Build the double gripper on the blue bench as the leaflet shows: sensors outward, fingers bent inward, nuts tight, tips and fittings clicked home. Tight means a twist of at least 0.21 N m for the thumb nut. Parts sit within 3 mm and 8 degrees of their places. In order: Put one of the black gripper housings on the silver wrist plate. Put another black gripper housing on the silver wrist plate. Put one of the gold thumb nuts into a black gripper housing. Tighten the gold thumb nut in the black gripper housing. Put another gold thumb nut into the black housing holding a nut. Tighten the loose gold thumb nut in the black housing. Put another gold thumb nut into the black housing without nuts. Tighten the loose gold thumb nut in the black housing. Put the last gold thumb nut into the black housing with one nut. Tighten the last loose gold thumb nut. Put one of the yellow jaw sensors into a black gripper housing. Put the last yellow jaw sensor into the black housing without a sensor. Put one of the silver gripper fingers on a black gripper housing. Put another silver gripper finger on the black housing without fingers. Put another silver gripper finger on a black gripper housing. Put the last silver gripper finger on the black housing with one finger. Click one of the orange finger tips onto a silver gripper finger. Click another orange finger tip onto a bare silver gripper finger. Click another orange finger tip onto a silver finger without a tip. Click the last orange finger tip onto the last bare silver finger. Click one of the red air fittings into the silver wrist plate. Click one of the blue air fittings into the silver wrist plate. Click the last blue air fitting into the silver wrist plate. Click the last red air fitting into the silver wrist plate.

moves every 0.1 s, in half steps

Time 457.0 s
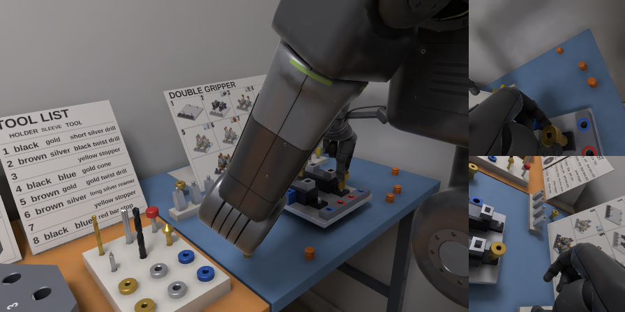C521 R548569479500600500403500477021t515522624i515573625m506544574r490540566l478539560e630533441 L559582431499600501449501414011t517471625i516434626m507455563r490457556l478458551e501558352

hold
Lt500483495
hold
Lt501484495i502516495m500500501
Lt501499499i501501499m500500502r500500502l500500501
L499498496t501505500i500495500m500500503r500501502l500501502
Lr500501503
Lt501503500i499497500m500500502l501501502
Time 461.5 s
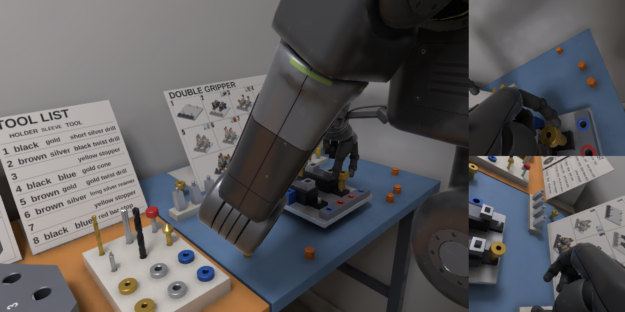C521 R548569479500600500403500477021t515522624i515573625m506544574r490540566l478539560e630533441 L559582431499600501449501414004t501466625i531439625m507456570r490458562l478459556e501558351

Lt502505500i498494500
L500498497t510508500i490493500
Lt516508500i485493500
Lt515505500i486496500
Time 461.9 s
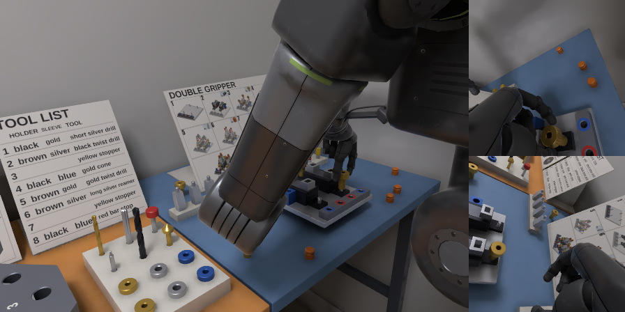C521 R548569479500600500403500477021t515522624i515573625m506544574r490540566l478539560e630533441 L559582431499600501449501414015t510473625i523431626m507456570r490458562l478459556e501558351

Lt509497499i492504499
Lt503486497i498514498
Lt500479495i502521495
Lt496482495i504520495
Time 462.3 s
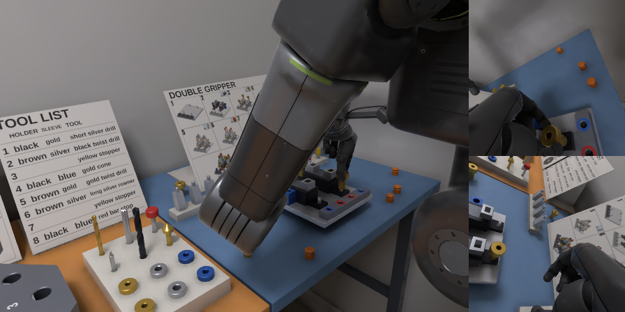C521 R548569479500600500403500477021t515522624i515573625m506544574r490540566l478539560e630533441 L559582431499600501449501414011t518471624i515433625m507456569r490458562l478459556e501558351

Lt496482495i504520494
Lt496481495
Lt497480494i503520493
Lt498479494i503521493
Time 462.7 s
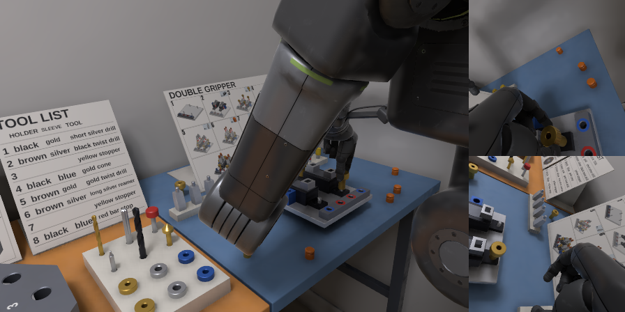C521 R548569479500600500403500477021t515522624i515573625m506544574r490540566l478539560e630533441 L560582431499600501449501414011t513470625i518434626m507456570r490458562l478459556e501558351

Lt499478494i503521493
Lt500477495i502521493
Lt502476495i501521493
Li499521493
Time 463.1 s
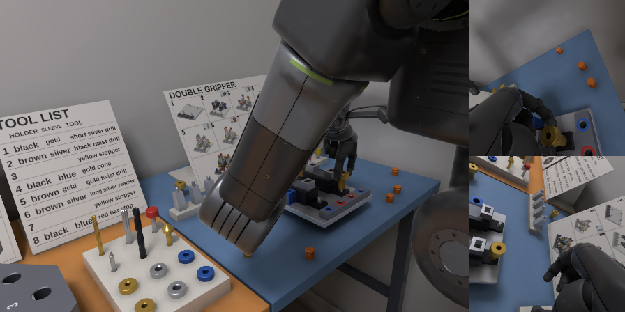C521 R548569479500600500403500477021t515522624i515573625m506544574r490540566l478539560e630533441 L559582431499600501449501414006t506468625i526437626m507456570r490458562l478459556e501558351

Lt496497500i504503500
Lt496501500i504499500
Lt496502500i504497500
Lt499504500i500495500
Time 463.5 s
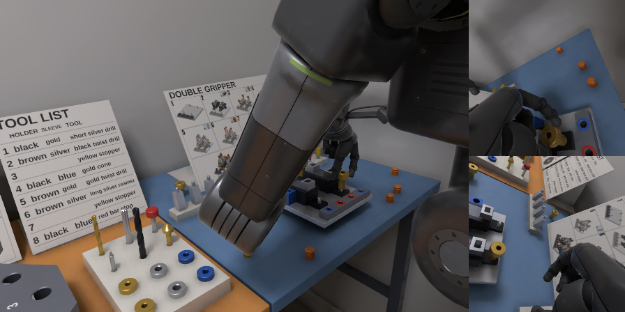C521 R548569479500600500403500477021t515522624i515573625m506544574r490540566l478539560e630533441 L559582431499600501449501414005t501467625i531439625m507456570r490458562l478459556e501558351

Lt507507500i494493500
Lt514508500i486493500
Lt517506500i484495500
Lt512500499i490500500
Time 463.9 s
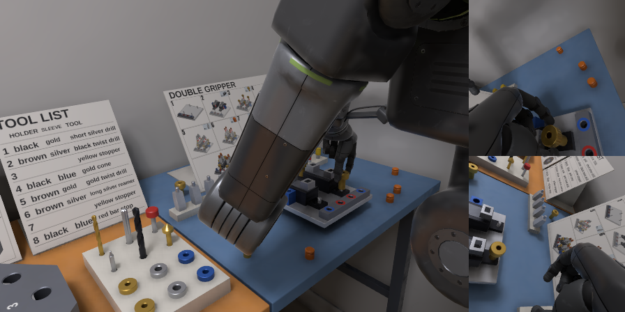C521 R548569479500600500403500477021t515522624i515573625m506544574r490540566l478539560e630533441 L559582431499600501449501414017t513475625i519430626m507456570r490458562l478459556e501558351

Lt506490498i497510499
Lt501482496i501519496
Lt500480495i503521494
Lt495482495
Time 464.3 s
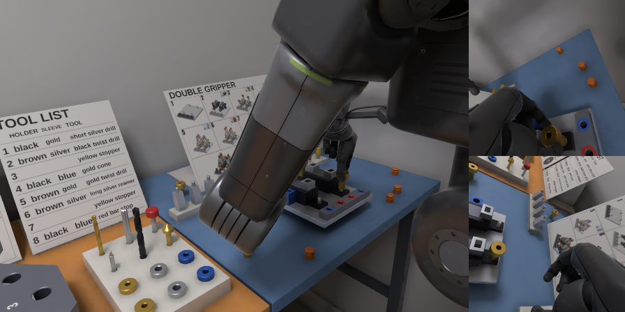C521 R548569479500600500403500477021t515522624i515573625m506544574r490540566l478539560e630533441 L559582431499600501449501414011t518471624i515433626m507456570r490458562l478459556e501558351

Li504520494
Lt496481494
Lt497480494i504521493
Lt498479494
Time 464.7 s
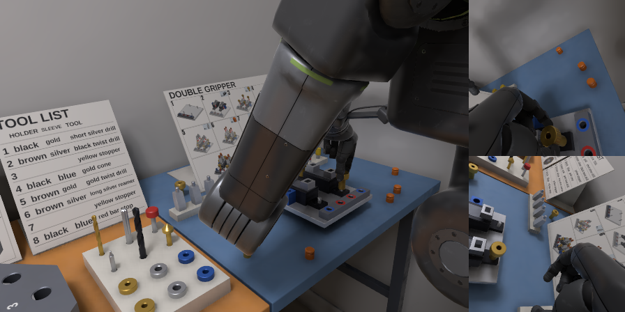C521 R548569479500600500403500477021t515522624i515573625m506544574r490540566l478539560e630533441 L560582431499600501449501414010t513470624i519434626m507456570r490458562l478459556e501558351

Lt499478495i502522493
Lt502477495i500521493
Lt504477495i499521493
Lt506477495i497520493
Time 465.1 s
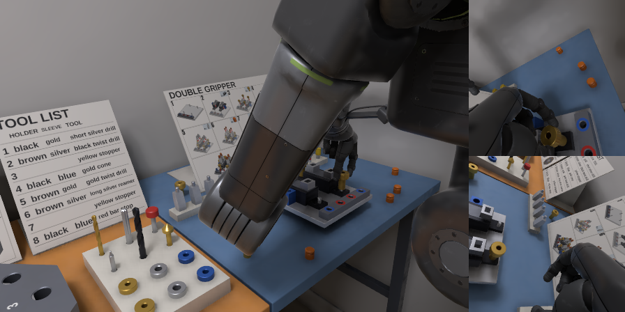C521 R548569479500600500403500477021t515522624i515573625m506544574r490540566l478539560e630533441 L559582431499600501449501414005t505467624i528438626m507456570r490458562l478459556e501558351

Lt496499500i503500500
Lt495502500i503497500
Lt497504500i502495500
Lt504506500i497494500
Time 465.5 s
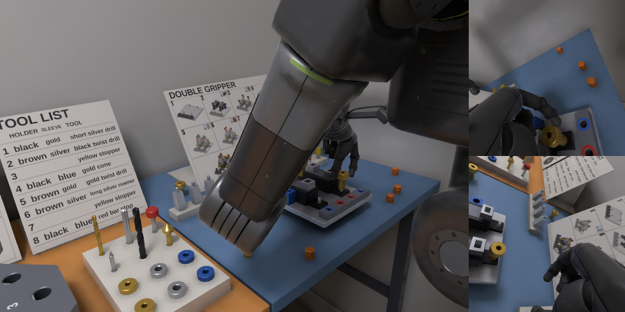C521 R548569479500600500403500477021t515522624i515573625m506544574r490540566l478539560e630533441 L559582431499600501449501414005t500467624i532438625m507456570r490458562l478459556e501558351

Lt512508500i490492500
Lt517507500i485494500
Lt514503500i487498500
Lt507495499i493506499
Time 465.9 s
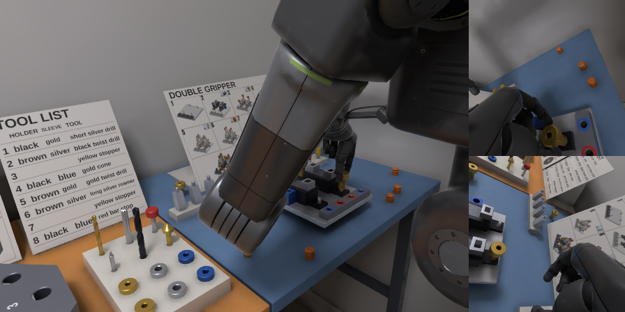C521 R548569479500600500403500477021t515522624i515573625m506544574r490540566l478539560e630533441 L559582431499600501449501414017t516475625i517430626m507456570r490458562l478459556e501558351

L500500497t502485497i499516497
Lt501479495i503521495
Lt496482495i503520495
Li504520494
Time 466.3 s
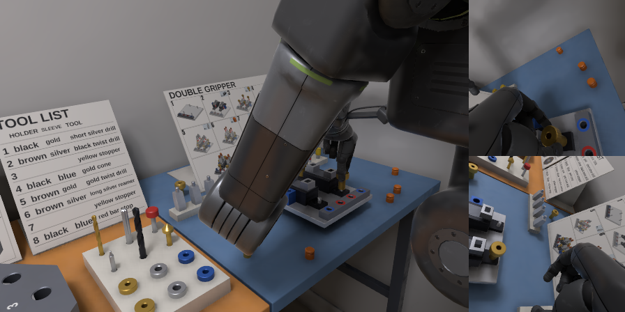C521 R548569479500600500403500477021t515522624i515573625m506544574r490540566l478539560e630533441 L560582431499600501449501414011t518471624i515434626m507456569r490458562l478459556e501558351

Lt496481494
Lt497480494i504520493
Lt498479494i504521493
Lt499478494
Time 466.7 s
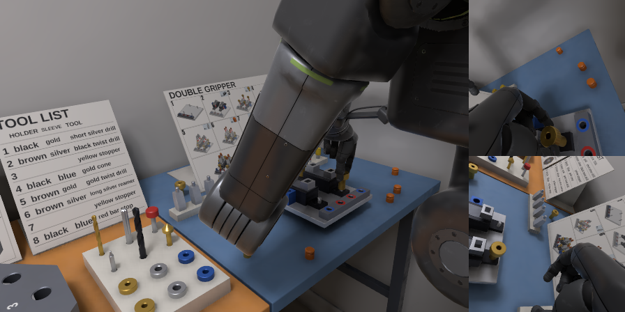C521 R548569479500600500403500477021t515522624i515573625m506544574r490540566l478539560e630533441 L560583431499600501449501414010t512470624i520435626m507456570r490458562l478459556e501558351

Lt501477495i502521493
Lt503477495i499521493
Lt505477495
Lt497498500i503501500
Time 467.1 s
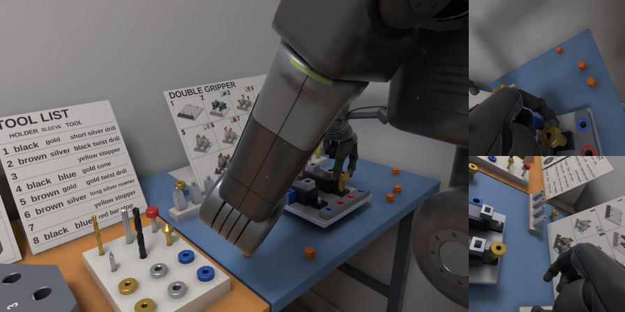C521 R548569479500600500403500477021t515522624i515573625m506544574r490540566l478539560e630533441 L559583431499600501449501414004t503466624i528439625m507456570r490458562l478459556e501558351

Lt496501500i504499500
Lt496502500i504497500
Lt501504500i500495500
Lt508507500i492493500
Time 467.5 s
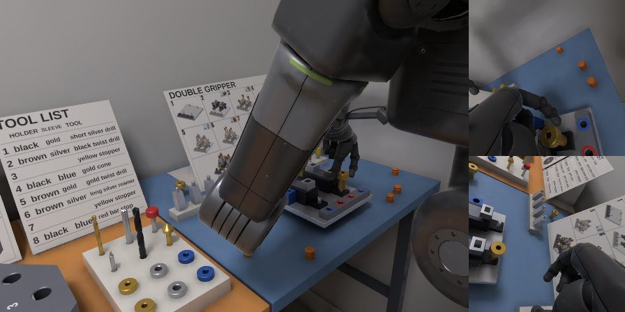C521 R548569479500600500403500477021t515522624i515573625m506544574r490540566l478539560e630533441 L559583431499600501449501414007t500468624i532436625m507456570r490458562l478459556e501558351

Lt515508500i485493500
Lt516505500i485496500
Lt510499500i491502500
Lt504488498i498512498
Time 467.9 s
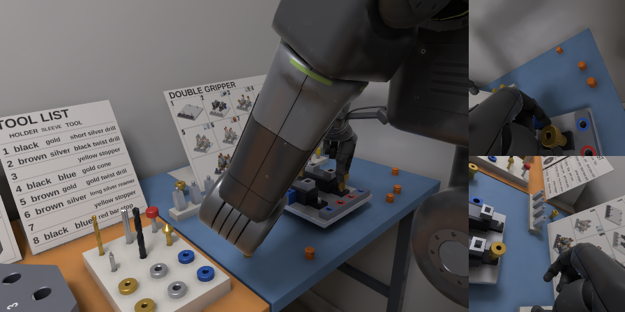C521 R548569479500600500403500477021t515522624i515573625m506544574r490540566l478539560e630533441 L559583431499600501449501414017t516475625i516430626m507456570r490458562l478459556e501558351

Lt501480495i502520495
Lt496481495i503521495
hold
Lt497481495i504520494
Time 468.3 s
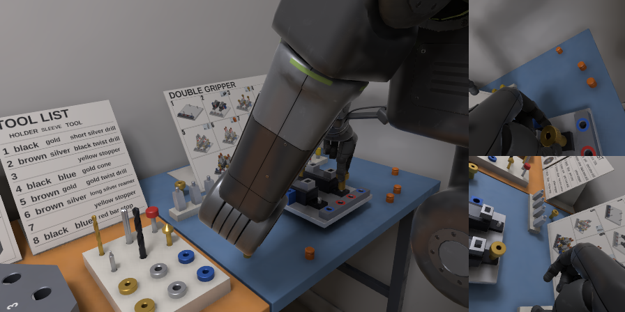C521 R548569479500600500403500477021t515522624i515573625m506544574r490540566l478539560e630533441 L560583431499600501449501414011t516471625i515434626m507456570r490458562l478459556e501558351

Lt498480494i505520493
Lt498479494i505521493
Lt499478494i504521493
Lt500477494
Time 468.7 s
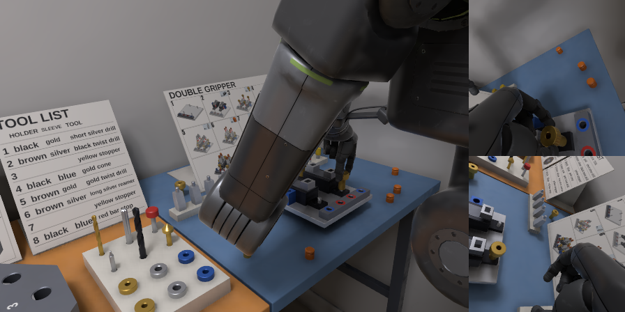C521 R548569479500600500403500477021t515522624i515573625m506544574r490540566l478539560e630533441 L560583431499600501449501414009t510470625i523436626m507456570r490458562l478459556e501558351

Lt502477495i499521493
Lt504477495i497521493
Lt496497500i504503500
Lt496499500i504500500
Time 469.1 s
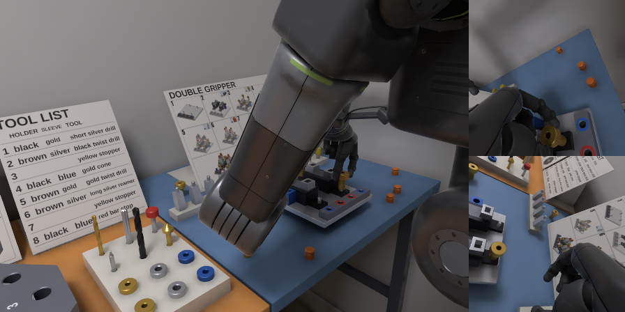C521 R548569479500600500403500477021t515522624i515573625m506544574r490540566l478539560e630533441 L559583431499600501449501414004t503467625i529439626m507456570r490458562l478459556e501558351

Lt495501500i504497500
Lt498502500i501496500
Lt505506500i495493500
Lt513508500i488493500
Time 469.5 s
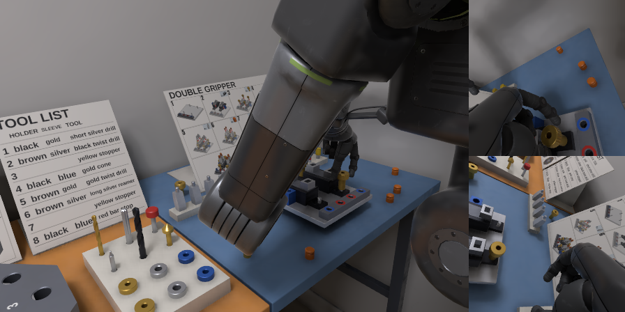C521 R548569479500600500403500477021t515522624i515573625m506544574r490540566l478539560e630533441 L559583431499600501449501414007t500468625i532436626m507456570r490458562l478459556e501558351

Lt517507500i484495500
Lt513502499i488499499
Lt507492498i496508498
Lt502483496i501517496
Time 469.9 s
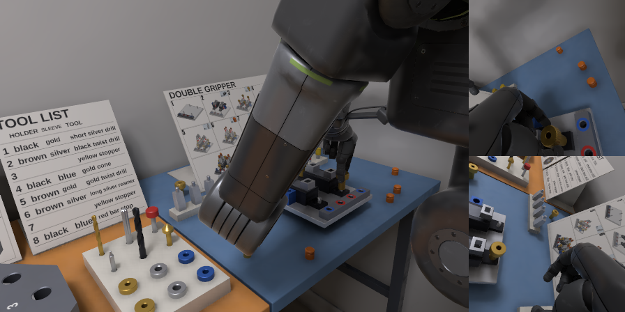C521 R548569479500600500403500477021t515522624i515573625m506544574r490540566l478539560e630533441 L559583431499600501449501414014t518473624i515432625m507456570r490458562l478459556e501558351

Lt500480495i503521495
Lt496482495
Li504520494
Lt496481494
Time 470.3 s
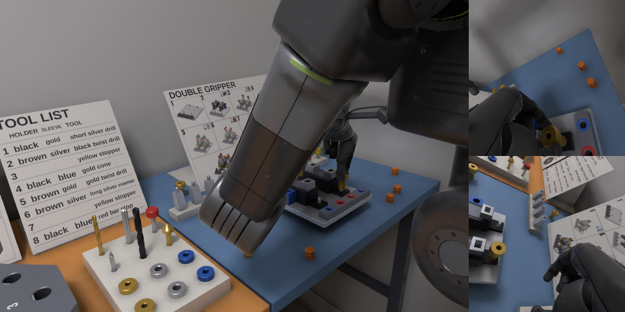C521 R548569479500600500403500477021t515522624i515573625m506544574r490540566l478539560e630533441 L560583431499600501449501414011t516470624i516434626m507456570r490458562l478459556e501558351

Lt497480494i504521493
Lt498479494i504521493
Lt499478495i503521493
Lt501477495i501521493
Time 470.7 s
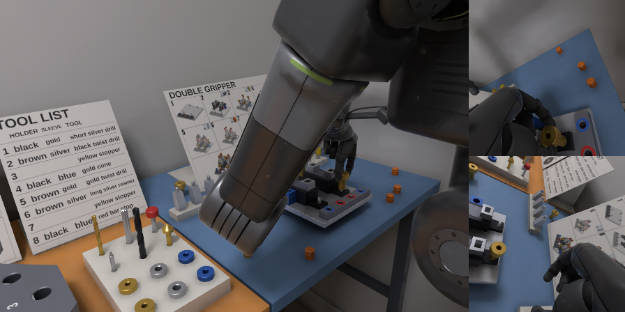C521 R548569479500600500403500477021t515522624i515573625m506544574r490540566l478539560e630533441 L560583431499600501449501414009t510470624i522435626m507456570r490458562l478459556e501558351

Lt504477495i499521493
Lt505477495
Lt497498500i504501500
Lt496502500i504497500
